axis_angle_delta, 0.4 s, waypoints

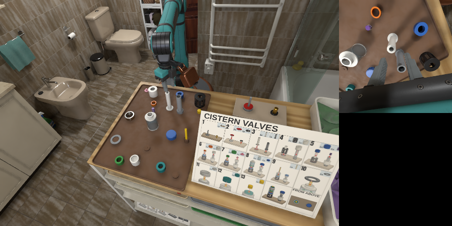R 616 -154 161, 0 0 -100, -64 77 0, 38. Base. Camera 1304 -191 737, -67 2 -74, 15 98 -11

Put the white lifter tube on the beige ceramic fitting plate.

position: -0.6 -1.5 -0.2; rotation: -1.00 -0.02 -0.07 0.4
base: 0.0 0.0 0.0
